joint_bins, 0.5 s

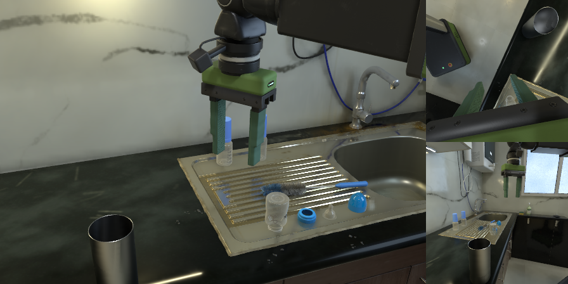R joints -69 154 0 -90 77, 295 627 323, 0 0 -100, 14 99 0, 58. Torso joints 919. Camera -302 376 667, 80 39 -45, 44 -90 0

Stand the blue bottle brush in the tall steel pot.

159 159 128 129 150 135 128
